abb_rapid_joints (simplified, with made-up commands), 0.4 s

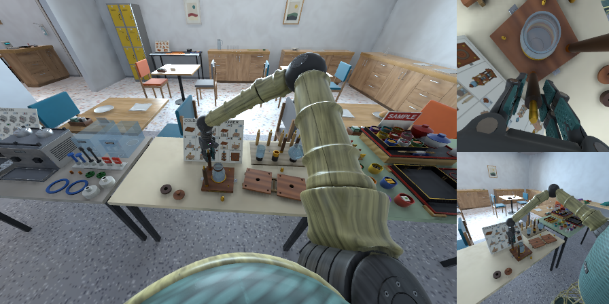R joints 118 33 36 95 -65 -53 -143, 794 -242 140, 1 0 -100, -10 100 0, 34. Torso joints 636. Base. Head -27 41. Camera 126 -40 773, 67 -34 -66, -45 -89 0
MoveAbsJ [117.6,32.9,36.4,95.3,-65.5,-53.0,-142.6], v10, fine, tool0;
g_MoveTo 33.7;
Set_torso [636.3];
Set_base [0.0,0.0,0.0];
Set_head [-26.8,40.9];

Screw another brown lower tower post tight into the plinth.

MoveAbsJ [119.2,31.0,33.3,95.3,-62.6,-50.7,-122.4], v40, fine, tool0;
g_MoveTo 0.0;
